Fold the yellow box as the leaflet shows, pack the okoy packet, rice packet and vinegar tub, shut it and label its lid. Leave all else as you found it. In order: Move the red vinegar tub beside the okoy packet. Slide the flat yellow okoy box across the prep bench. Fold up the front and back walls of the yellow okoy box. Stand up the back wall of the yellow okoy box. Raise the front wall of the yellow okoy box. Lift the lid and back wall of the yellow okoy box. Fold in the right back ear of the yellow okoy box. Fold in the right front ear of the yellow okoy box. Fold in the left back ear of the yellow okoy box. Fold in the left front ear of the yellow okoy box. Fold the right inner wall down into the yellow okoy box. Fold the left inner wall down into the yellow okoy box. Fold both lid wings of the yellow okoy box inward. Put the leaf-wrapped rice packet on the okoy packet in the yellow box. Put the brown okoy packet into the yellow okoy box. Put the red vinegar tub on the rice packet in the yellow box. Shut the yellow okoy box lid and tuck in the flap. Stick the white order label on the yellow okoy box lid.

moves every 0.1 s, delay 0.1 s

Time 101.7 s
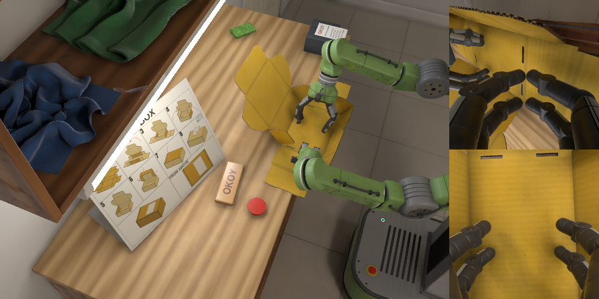C553 R578778480481592464411500545072t518456646i518544647m482545647r482456647e663733486 L566770438513570570468570436000t519509646i518494647m482490647r482511646e630748389

Lt500497500r500502500
L498501501499500499500r500501500
Rm500501500r500512500 Lt500489495i500518491m500517492r500484493
L501502492500502498500t500477486i500535476m500534479r500466480
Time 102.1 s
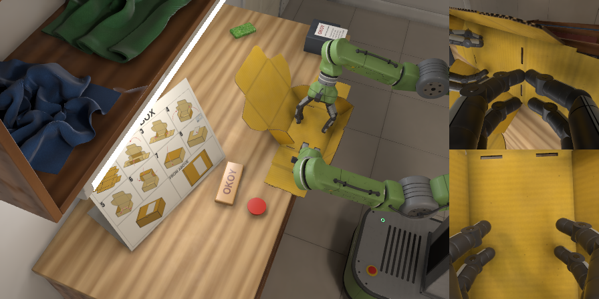C553 R578778480482592464411500545072t518456646i518544647m482545647r482456647e663733486 L565770438514571569468569435000t519506646i518495647m482493645r482509645e629748389

L504505474501504495500t500480488i500531480m500527484r500473484
L510508461501505493500t500488493i500520488m500514492r500485492
L520510458501505493500t499496497i500510495m500504498r500496498
Rr500513501 L530511465500505494500t499501499i500503498m500497501r500502501
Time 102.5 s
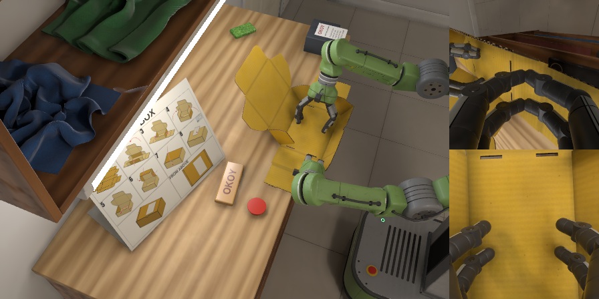C553 R578778480482592464411500545072t518456646i518544647m482545646r482455646e663733486 L570772424524568569470573439000t519507646i518496646m482495644r482506644e631744385

Rm500500501 L539513476500505495500t500500499i500502499r500502501
L538512493499504496500t500499499e530481501
Re505510500 L527509512e524491505
L509504524500501500500m500501500e511498506
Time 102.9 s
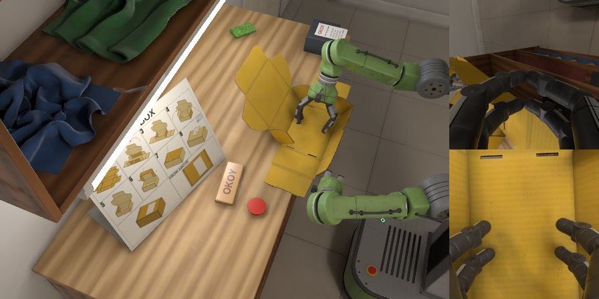C553 R578778479481592464411499546072t518456646i518544647m482545646r482456646e663733486 L585776419530567568471574440000t518509645i518496646m482493645r482508645e642736384

L489503526501499501500r500499500
R501517501m500499501r500513502 L474500523501496503500
L469498521501494505500m500501500
Rm500499501 L470496522501493506500
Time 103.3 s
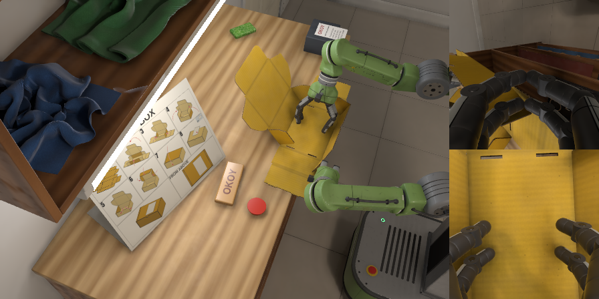C553 R578778480481592464411500546072t518456646i518544647m482544646r482455646e663734486 L578777429524567570470574439000t518509645i518496646m482493645r482508645e639739386

L473493524501493506500m500501500
Rm500499501 L478491526502494504500m500501500r500498500
L485491530503496502500m500501500
L493492534i500503499m500501500
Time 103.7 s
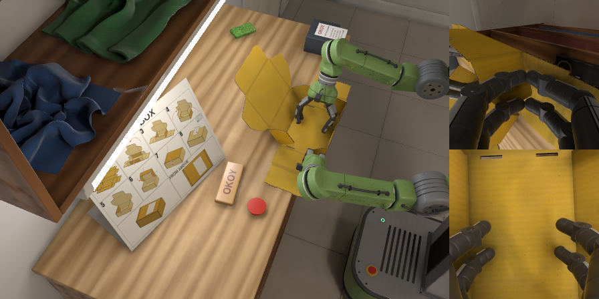C553 R578778480482592464411500545072t518456646i518544647m482544647r482455647e663734486 L569773439516566573471574439000t518509645i518496646m482494645r482508646e635741389

Rr500514501 L501495536r500498499
L510499533500501499500
L516503529499502499500m500502499
L520507523499502498500
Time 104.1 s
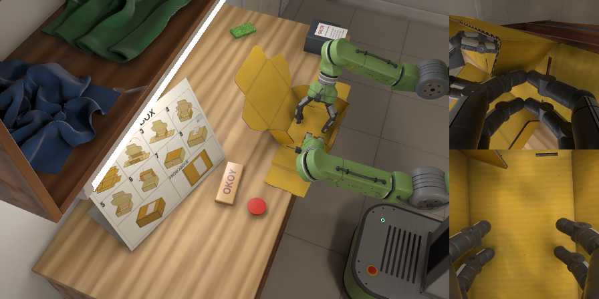C553 R578778480482592464411500545072t518456646i518544647m482544647r482455647e663734486 L572772453517566573470574440000t518509645i518496646m482494645r482508645e636741392

Rm500499501 L522510516499502498500
Rr500515501 L519510509
L510506504
Lt500488495i500516491m500515493r500485493
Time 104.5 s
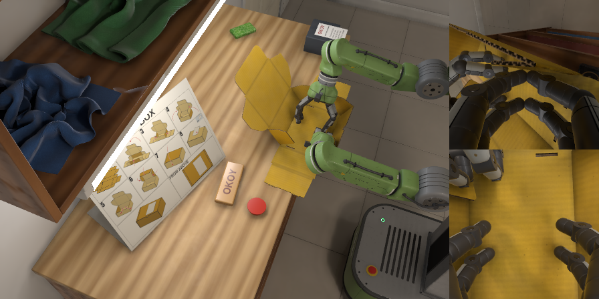C553 R578778480481592464411500546072t518456646i518544647m482544647r482455647e663734486 L580775457519567572471574439000t518509645i518496646m482494645r482508645e641743393

L498501501t500476487i500532478m500530481r500470481
Lt500468478i500542463m500540467r500460467
Lt500469479i500542464m500539468r500461468
Rm500498501 L494498498t500500501i500498501m500500502r500500502
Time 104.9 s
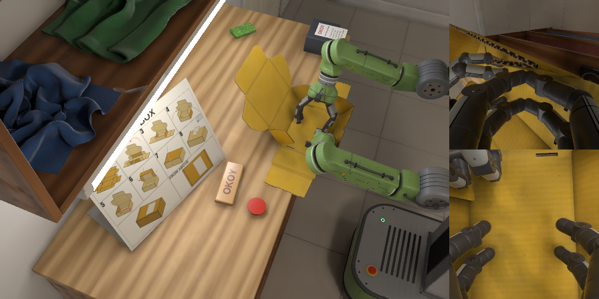C553 R578778480481592464411500546072t518456646i518544647m482544647r482455647e663734486 L580775457519567572471574440000t518506645i518497645m482497644r482506644e641743393

L483492492500499500500t500500502r500500503
L473488484500499501500m500500502r500499502
L469489477499499502500t500501500m500501500r500499500
Rr500516500 L472493469497498503500t500497498i500507498m500506497r500494497
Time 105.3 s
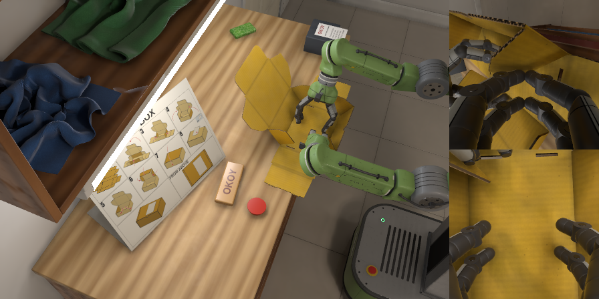C553 R578778480481592464411500546072t518456646i518544647m482544647r482455647e663734486 L571771451517567572470574439000t518508647i518493647m482494647r482508647e634740392

Rm500498500 L481498462496498503500t500493496i500513494m500513494r500487494
L490501466496499502500t500486493i500522488m500522488r500478488
L496502481497500501500t500493497i500511495m500512495r500488495
Lt500498499i500504498m500504498r500496498
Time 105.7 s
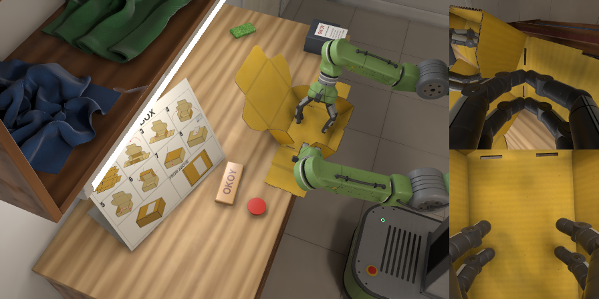C553 R578778479482592464411500545072t518456646i518544647m482545646r482456646e663734486 L566770437514570570469570436000t518507646i518496646m482496646r482506647e632738389

Rm500497501
Rr500516501 Lt500498499
Li500504499m500504498
Rm500497501 Li500504498
L497502502r500496498
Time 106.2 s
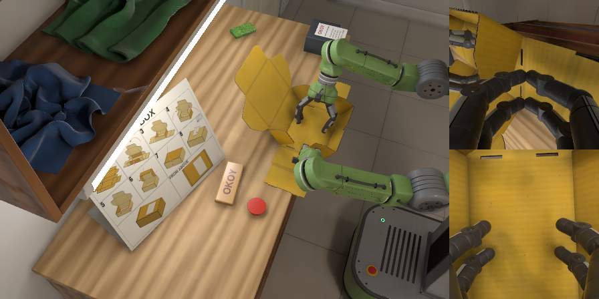C553 R578778480482592464411500545072t518456646i518544647m482545646r482455646e663734486 L566770438514571569469569435000t518508646i518495647m482495646r482507647e632738389

Rm500497501 Lt500498499i500504498
hold
Rm500496501
hold
Rr500517501
L496497496499497495500t500503500i500498500m500498499r500502499
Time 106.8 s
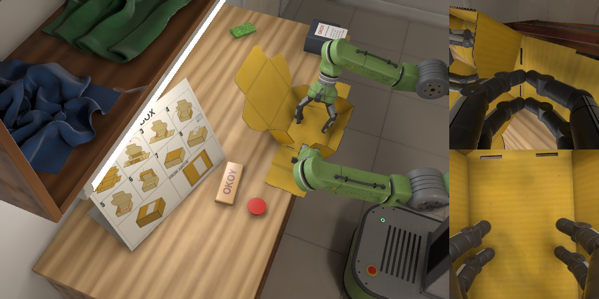C553 R578778480481592464411500546072t518456646i518544647m482544646r482455646e663734486 L565770438514571569469569435000t518508646i518495646m482495646r482507646e632738389

L492493491498494489500t500515501i500483502m500484501r500515501
Rm500496501 L489491488497493486500t500524501i500472501m500473501r500525501
L489491488496493485500t500521500i500474500m500474500r500524500
L490492489496492485500m500484499r500514499
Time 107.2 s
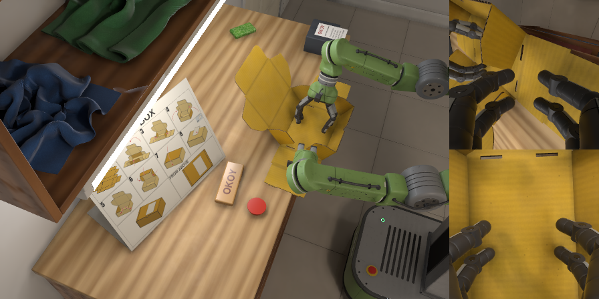C553 R578778480481592464411500546072t518456646i518544647m482544647r482455646e663734486 L562767433520570568488571431042t518530647i518472648m482472647r482528647e625732388

L491492491497492485500i500494499
L493494494497492485500m500498500
Rr500518500 L494495496496492485500t500502500i500497500m500498500r500503500
L495497498496492485500t500507500i500492500m500493500r500508500
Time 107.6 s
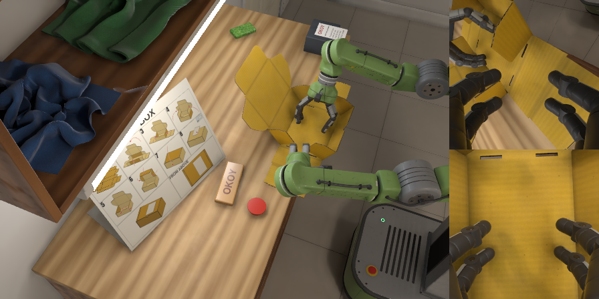C553 R578778480482592464411500546072t518456646i518544647m482544647r482455647e663734486 L560764430528568568511568427053t518535647i518466647m482466646r482534646e619724387

L496499500497492485500t500512500i500487500m500488500r500512500
L498500502497492484500t500515500i500484500m500484500r500516500e488492500
L498500503496492484500t500517500i500483500m500482500r500517500e489495500
L498500503496492484500t500517500i500482500m500482500r500518500e490497500
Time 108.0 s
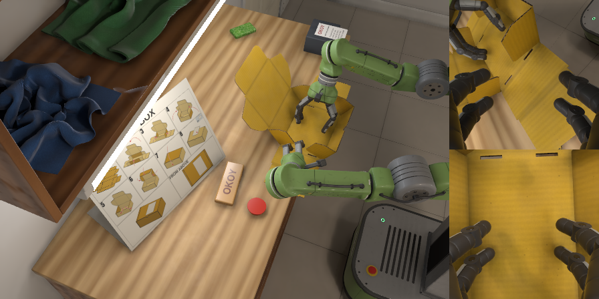C553 R578778480481592465411500546072t518456646i518544647m482544647r482455646e663734486 L559763430535564568535559427087t518552647i518449647m482449647r482551647e614720387

L498500503496492484500t500514500i500486500m500486500r500514500
Re506508499 L499501503497492484500e491498500
Rm500495501r500519501 L499500504497491484500
L499501504496491484500
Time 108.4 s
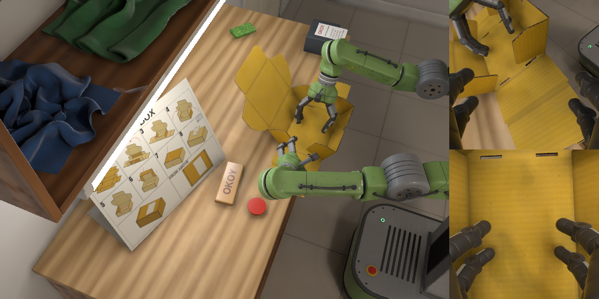C553 R578778480481592465411500546072t518456646i518544647m482544647r482455646e663734486 L559763431541559570556544430115t518566647i518435647m482435647r482565647e610719387

Rr500519500 L499500505496492485500t500498500i500501500m500501500r500499500
L500501505497492484500t500504500i500495500m500495500r500505500
L500501505497491484500t500510499i500490499m500489499r500511499
L501501506496491483500t500515496i500485496m500485496r500515496
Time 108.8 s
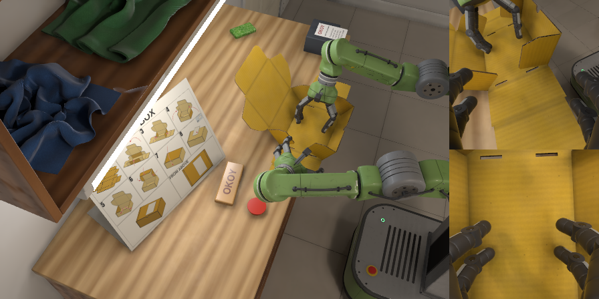C553 R578778480482592464411500546072t518456646i518544647m482544647r482455647e663734486 L560762432545553572572526436125t518570647i518430647m482430647r482570647e607717387

L502501508496490482500t500516492i500484492m500484492r500516492
L503502510496490481500t500518489i500483489m500483489r500517489
Rm500495500 L504502512496490480500t500516489i500483489m500483489r500517489
L505502514496490480500
